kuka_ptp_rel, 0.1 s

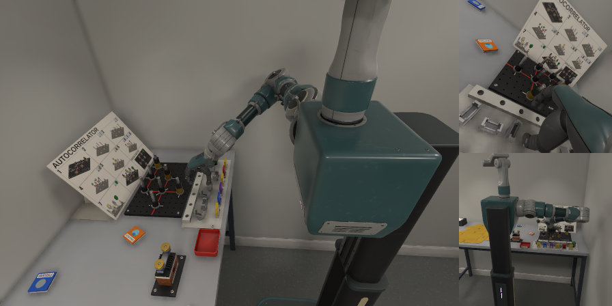R joints 43 83 -74 130 26 -56 78, 416 -290 85, 1 -1 -100, 99 -16 1, 52, tips 15 13 124, 23 80 125, 6 80 125, -10 40 66, -22 39 59. Torso joints 799. Base. Camera 207 386 698, 10 -81 -57, -99 -9 -5

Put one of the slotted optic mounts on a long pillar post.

PTP_REL {A1 -1.28, A2 -0.91, A3 -0.63, A4 -0.07, A5 -2.56, A6 -0.87, A7 2.35}
GRIP(51.4)
